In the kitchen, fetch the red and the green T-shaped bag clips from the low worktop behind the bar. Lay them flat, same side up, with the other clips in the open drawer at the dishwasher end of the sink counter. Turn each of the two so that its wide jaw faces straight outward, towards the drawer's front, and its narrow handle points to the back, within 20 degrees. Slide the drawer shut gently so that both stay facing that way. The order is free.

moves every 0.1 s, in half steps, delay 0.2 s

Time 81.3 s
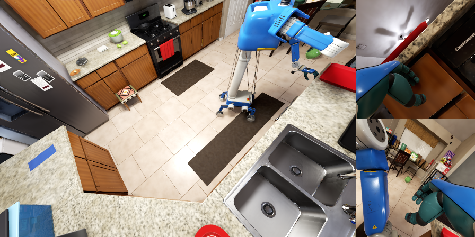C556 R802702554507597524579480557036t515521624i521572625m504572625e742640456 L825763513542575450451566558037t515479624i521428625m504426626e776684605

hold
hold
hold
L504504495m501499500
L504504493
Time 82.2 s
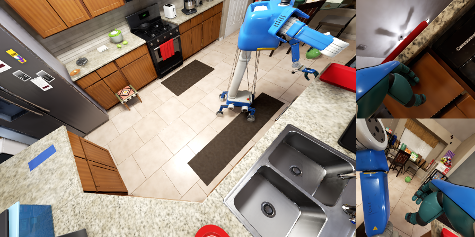C556 R802702554507597524579480557036t515521624i521572625m504572625e742640456 L825763512542575449452566557036t515479624i521428625m505427625e775685604

L505502491
L505502491m499499501
L505502491
L505504491
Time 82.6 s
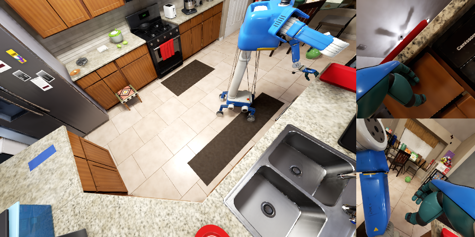C556 R802702554507597524579480557036t515521624i521572625m504572625e742640456 L826763512542575449452566557036t515479624i521428625m505428625e775685602

hold
L507504492
L508506490m500496501
L508506488
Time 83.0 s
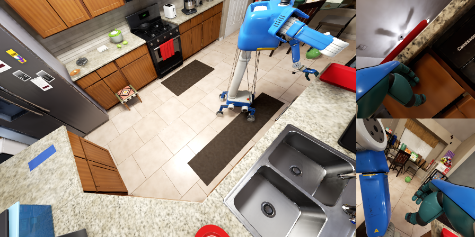C556 R802702554507597524579480557036t515521624i521572625m504572625e742640456 L826763511543575449452566557035t515479624i521428625m504429625e774685601

L503504497502500501500m500494501
L503506497
Lm500494501
Lm500494501
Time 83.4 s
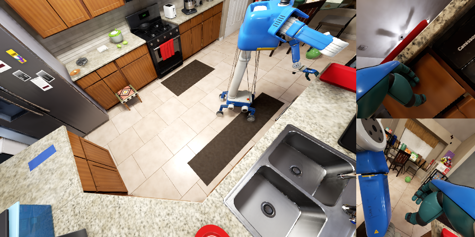C556 R802702554507597524579480557036t515521624i521572625m504572625e742640456 L826763511543574449452567557034t515479624i521428625m504431625e774685601

hold
Lm500494501
L504504495
L497502501m500494501
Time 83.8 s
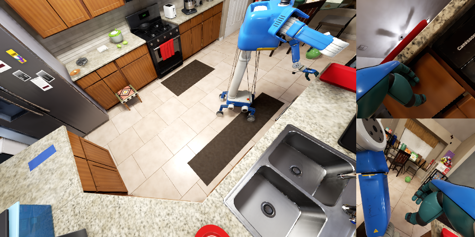C556 R802702554507597524579480557036t515521624i521572625m504572625e742640456 L826763511543575449452567557036t515479624i521428625m504429625e774685601

L492498510
L482492523m500495501
L471488535m500501500
L461486546m500504499
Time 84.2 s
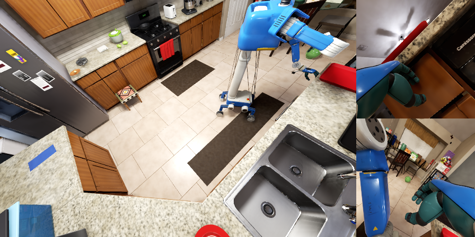C556 R802702554507597524579480557036t515521624i521572625m504572625e742640456 L825762512543575449452566557038t515479624i521428625m504423626e775685604

L459482552
L454480556
L451480557e516486577
L458484551m500501500
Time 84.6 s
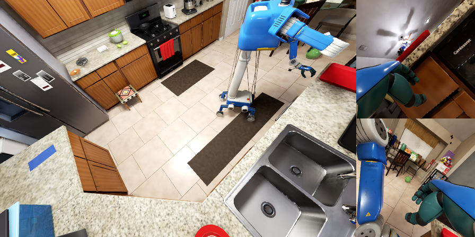C556 R802702554507597524579480557036t515521624i521572625m504572625e742640456 L817759522543575450452566558037t515479624i521428625m504426625e780684618

L468486538
L483494520
hold
hold
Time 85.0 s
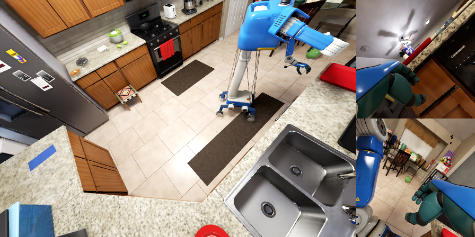C556 R802702554507597524579480557036t515521624i521572625m504572625e742640456 L810756531543575450452566557036t515479624i521428625m504427625e782682630

hold
hold
hold
L501502498
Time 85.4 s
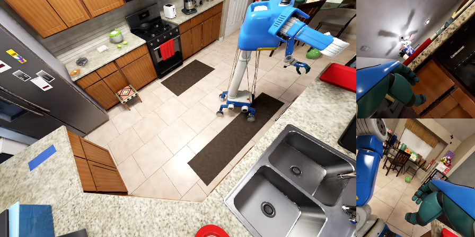C556 R802702554507597524579480557036t515521624i521572625m504572625e742640456 L809756532543575450452566558036t515479624i521428625m504428625e782682631

hold
hold
L501502496
hold
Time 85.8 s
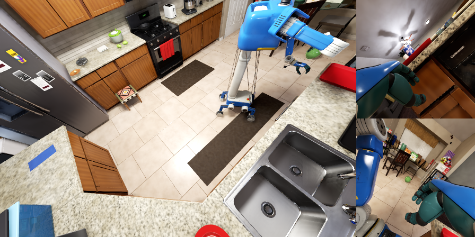C556 R802702554507597524579480557036t515521624i521572625m504572625e742640456 L809756532543575450452566558036t515479624i521428625m504428625e782682631

hold
L501502498
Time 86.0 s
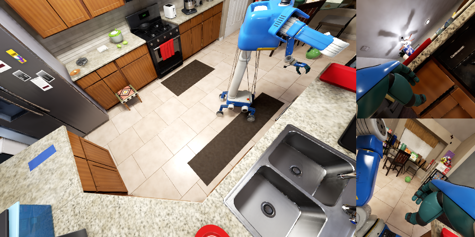C556 R802702554507597524579480557036t515521624i521572625m504572625e742640456 L809756532543575450452566558036t515479624i521428625m504428625e782682631

done
